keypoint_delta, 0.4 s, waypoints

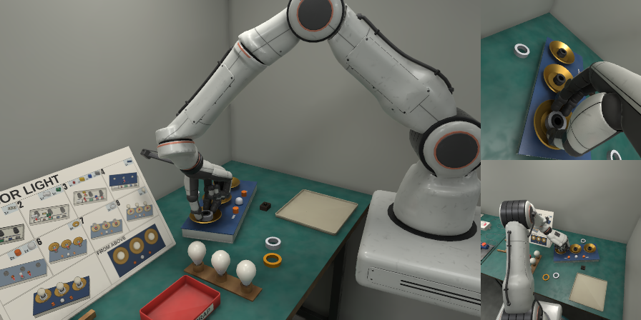R -111 532 925, -1 100 1, 48 0 88, 32, tips 21 38 176, 34 90 178, 9 93 178, -13 57 84, -30 57 76. Base. Camera 594, 0 37 93, 100 1 0

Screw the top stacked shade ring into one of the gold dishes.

R502501501490500534512500463t501518496i499493498m499491497r499502497l500501498 B500500500
